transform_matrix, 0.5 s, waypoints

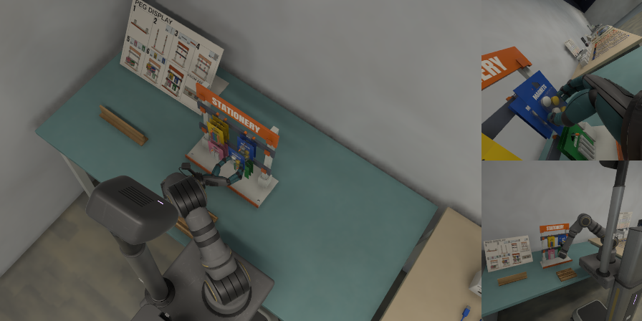R 392 223 1007, 100 0 0, 0 -100 0, 35, tips 12 16 104, 20 63 105, 5 63 105. Base. Camera -176 -153 2453, 37 23 -90, 59 -80 4
matrix: 0.000 0.000 1.000 0.392 0.001 -1.000 0.000 0.223 1.000 0.001 0.000 1.007; gripper: 0.035; thumb: 0.012 0.016 0.104; index: 0.020 0.063 0.105; middle: 0.005 0.063 0.105
base: 0.000 0.000 0.000

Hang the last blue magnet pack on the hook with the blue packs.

matrix: 0.009 -0.009 1.000 0.419 0.013 -1.000 -0.009 0.223 1.000 0.013 -0.009 1.002; gripper: 0.020; thumb: 0.013 0.027 0.102; index: 0.019 0.057 0.104; middle: 0.005 0.057 0.104
